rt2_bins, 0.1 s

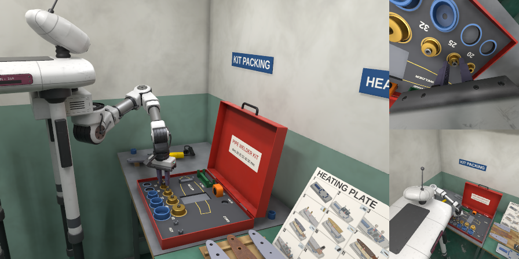R 499 -161 54, 8 5 -100, -57 82 -1, 24. Base. Camera -6 -1250 676, 49 82 -30, 86 -51 1

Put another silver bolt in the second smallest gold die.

0 128 127 133 128 128 128 199 128 128 128
